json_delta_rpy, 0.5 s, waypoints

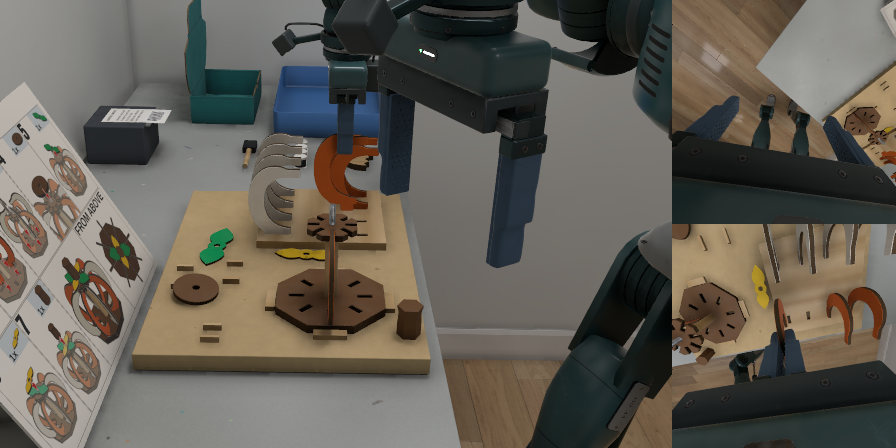R 290 -409 179, 0 0 -100, -48 -87 1, 5. L 512 93 339, 0 0 -100, 0 -100 0, 110. Base. Camera 820 475 563, -45 -77 -44, -87 50 2

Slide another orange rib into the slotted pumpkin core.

{"right": {"position": {"x": 114.1, "y": 85.9, "z": -7.5}, "rotation": {"roll": 0.4, "pitch": -0.2, "yaw": 0.0}, "grip": 0.00}, "left": {"position": {"x": 0.2, "y": 0.1, "z": -0.1}}, "base": {"forward": -0.1, "left": 0.0, "turn_left": 0.0}}
